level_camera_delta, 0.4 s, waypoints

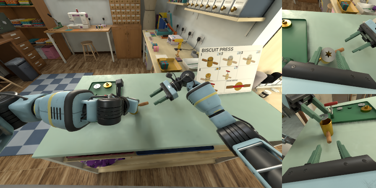R 74 408 358, -83 49 -26, -29 0 96, 51. L -46 367 315, 23 64 74, 96 0 -30, 46. Base. Camera 470, 0 71 70, 100 0 0

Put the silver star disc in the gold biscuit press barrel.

R499500500500500500500 L503513507500500500492 B499500500
